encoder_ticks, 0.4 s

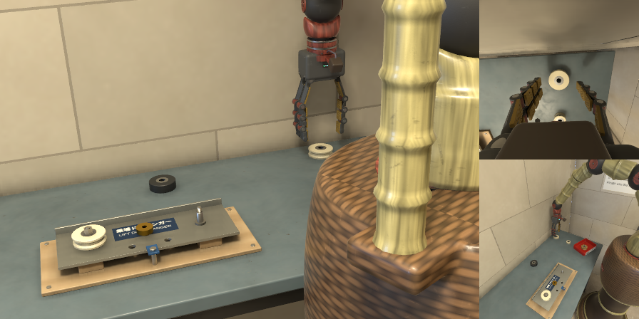R joints 34 39 31 72 0 37 -10, 577 -365 66, 0 0 -100, -41 -91 0, 79. Torso joints 362. Camera -308 605 557, 71 -58 -39, -65 -76 -5
2433,2497,2402,2869,2049,2465,1935,79,362

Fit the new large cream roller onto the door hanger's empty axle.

2433,2513,2404,2860,2050,2457,1935,70,362
